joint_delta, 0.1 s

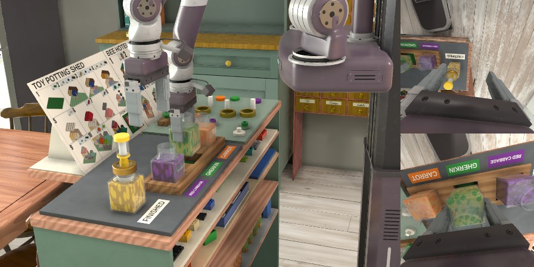R joints -33 55 16 88 0 22 45, 415 43 975, -1 0 -100, 21 98 0, 74. L joints 30 25 18 96 0 40 -50, 414 394 1154, 1 0 -100, 34 94 0, 94. Torso joints 905. Base. Camera 119 1490 1534, 16 -92 -36, -99 -15 -4

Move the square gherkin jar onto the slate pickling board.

R496510502493498496502486 L500499500501500499499500 B500500500
